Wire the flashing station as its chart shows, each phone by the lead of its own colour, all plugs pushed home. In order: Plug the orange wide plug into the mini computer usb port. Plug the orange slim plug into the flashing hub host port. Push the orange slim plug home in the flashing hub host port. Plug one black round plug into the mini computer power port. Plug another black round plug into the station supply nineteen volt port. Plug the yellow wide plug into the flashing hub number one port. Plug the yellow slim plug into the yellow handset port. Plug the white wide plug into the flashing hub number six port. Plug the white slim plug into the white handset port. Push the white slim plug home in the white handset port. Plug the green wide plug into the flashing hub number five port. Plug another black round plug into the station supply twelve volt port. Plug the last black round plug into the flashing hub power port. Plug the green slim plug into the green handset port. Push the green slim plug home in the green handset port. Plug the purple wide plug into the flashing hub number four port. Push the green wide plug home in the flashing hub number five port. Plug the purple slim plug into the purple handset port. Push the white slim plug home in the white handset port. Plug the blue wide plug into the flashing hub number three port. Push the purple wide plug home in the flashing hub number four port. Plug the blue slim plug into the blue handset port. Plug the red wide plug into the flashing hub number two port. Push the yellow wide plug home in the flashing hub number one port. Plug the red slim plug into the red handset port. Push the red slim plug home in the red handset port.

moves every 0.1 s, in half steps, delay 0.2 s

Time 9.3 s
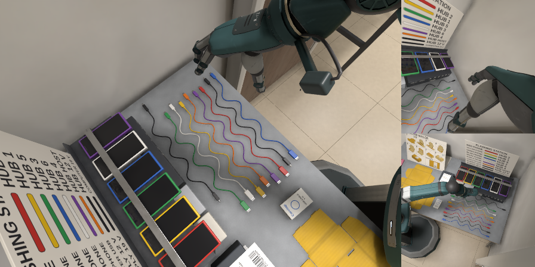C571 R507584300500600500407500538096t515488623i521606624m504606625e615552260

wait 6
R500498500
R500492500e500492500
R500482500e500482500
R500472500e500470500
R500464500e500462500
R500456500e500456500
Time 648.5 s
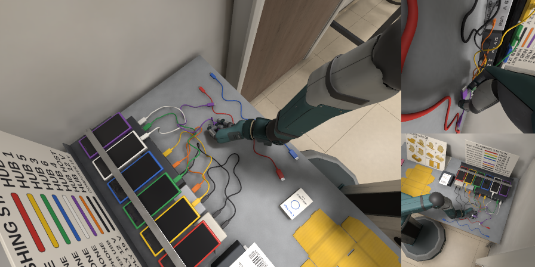C571 R502677312458560568415500448009t515530625i515565626m506543575e562556290

hold
Rt500506500i501490499
Rt500502499i501492498
Rt501506498i502489497m500500498
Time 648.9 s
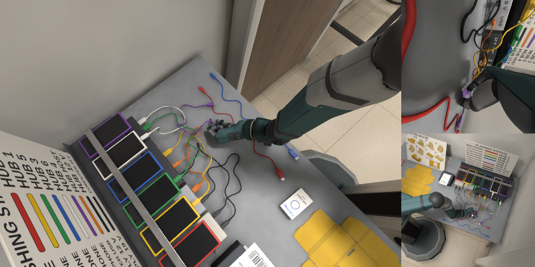C571 R502677312458560568415500448004t515533625i515562627m506543575e562556290

Rt501505498i502489496m500500497
Rt501507498i502488496
Ri502488497m500500497
Rm500500497
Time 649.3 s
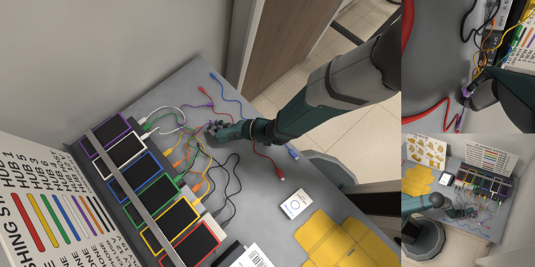C571 R502677312458560568415500448001t515536624i515560626m506544573e562556290

Rm500500497
Rm500500497
R504504503
R503500501t500499500i501497498m500499500
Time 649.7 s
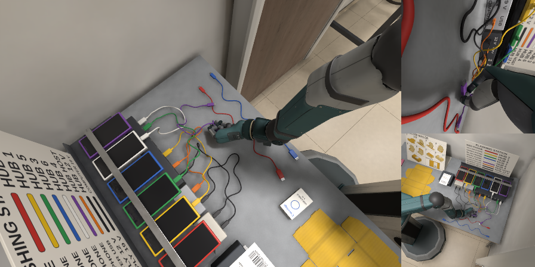C571 R502677312458560568415500448000t516539623i516555626m506544569e562556290

R501496497t500493501i500505500m500499503
Rt499488501i499512500m500498504
R499498498500500500500t499489501i498513500
Rt500493500i499508500m500500502
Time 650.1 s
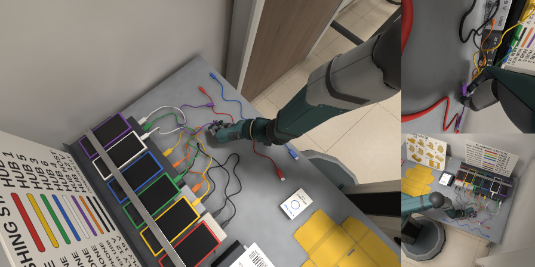C571 R502677312458560568415500448000t516536624i516556625m506543570e562555290

Rm500501502
hold
hold
Rm500501501
hold
